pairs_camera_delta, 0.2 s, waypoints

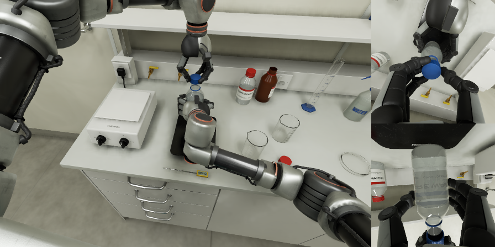R 33 -85 708, -3 -43 90, -100 2 -2, 64, tips 0 -44 145, 23 35 147, 0 38 147, -23 36 147. L 32 -163 633, 0 67 74, -97 18 -16, 32, tips 0 22 144, 23 -14 144, 0 -28 147, -23 -16 144. Base. Camera 595, 0 -67 -74

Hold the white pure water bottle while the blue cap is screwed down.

R: position x=+0 y=+0 z=-1 rotation rx=+0.1 ry=+0.0 rz=+0.0 grip=-15 thumb thumb_x=+0 thumb_y=+33 thumb_z=-8 index index_x=+0 index_y=-18 index_z=-4 middle middle_x=+0 middle_y=-19 middle_z=-3 ring ring_x=+0 ring_y=-19 ring_z=-4 | L: position x=+1 y=+2 z=+4 rotation rx=+0.1 ry=+0.0 rz=+0.0 grip=-15 thumb thumb_x=+0 thumb_y=-24 thumb_z=-9 index index_x=+0 index_y=+4 index_z=-2 middle middle_x=+0 middle_y=+28 middle_z=-11 ring ring_x=+0 ring_y=+8 ring_z=-3 | base forward=+0 left=+0 turn_left=+0.0
